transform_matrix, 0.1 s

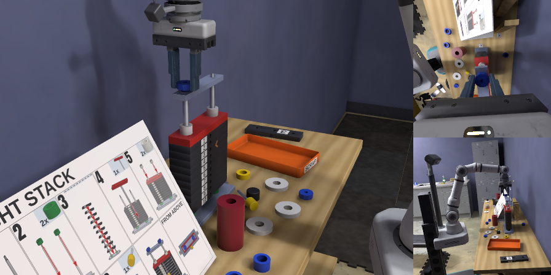R 565 -28 1134, 1 -1 -100, 97 -25 1, 32. Camera 347 801 1378, 19 -90 -39, -98 -21 0
matrix: 0.253 0.967 0.006 0.565 0.967 -0.253 -0.008 -0.028 -0.006 0.008 -1.000 1.134; gripper: 0.032

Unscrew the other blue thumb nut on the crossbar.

matrix: -0.268 0.963 0.000 0.565 0.963 0.268 -0.008 -0.029 -0.008 -0.002 -1.000 1.134; gripper: 0.000
